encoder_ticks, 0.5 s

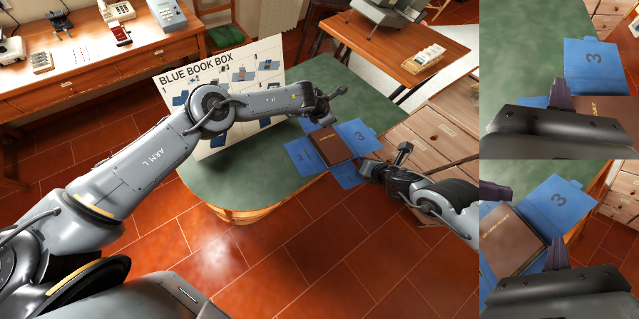R joints 99 46 -118 97 -30 -20 -62, 665 -213 866, 67 21 -71, 29 -96 0, 0. L joints 91 -2 -124 40 -18 16 -69, 776 -62 868, 52 -51 -69, -70 -71 0, 0. Torso joints 310. Base. Camera 212 32 1421, 36 22 -91, 52 -85 0
3177,2568,707,3154,1709,1823,1343,0,3085,2030,639,2507,1839,2231,1259,0,310,0,0,2048

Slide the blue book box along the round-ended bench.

3163,2562,705,3148,1722,1816,1338,0,3076,2038,639,2521,1846,2216,1256,0,310,0,0,2048
